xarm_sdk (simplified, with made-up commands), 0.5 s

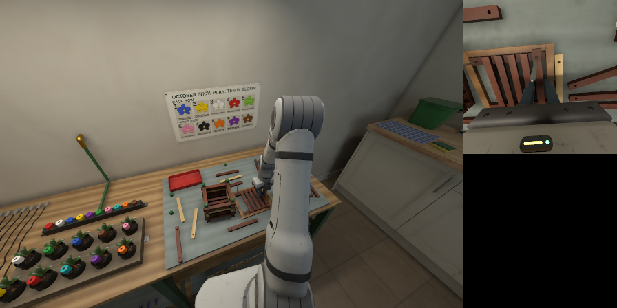R 484 -145 44, 0 0 -100, 15 -99 0, 22. Camera 8 131 726, 77 -17 -62, -22 -98 0
arm.set_servo_cartesian([484.5, -145.1, 44.0, 179.9, 0.0, 8.4])
arm.set_gripper_position(167)

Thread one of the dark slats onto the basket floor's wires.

arm.set_servo_cartesian([484.5, -145.1, 60.5, 179.9, 0.0, 8.4])
arm.set_gripper_position(222)
